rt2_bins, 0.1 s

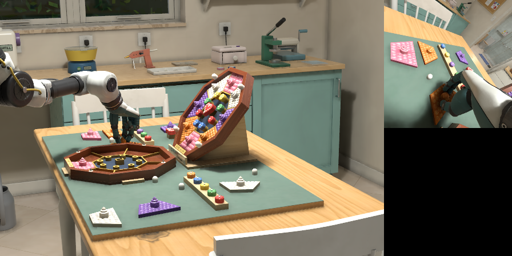R 580 -231 821, 0 0 -100, 100 1 0, 22, tips 15 28 125, 24 64 126, 7 66 125, -10 41 66, -21 39 59. Base. Camera -989 -1455 1331, 83 51 -24, 52 -85 -2

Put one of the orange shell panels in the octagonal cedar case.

0 128 128 128 128 128 128 220 128 128 128 128 127 128 128 127 128 128 128 128 128 128 128 128 128 128
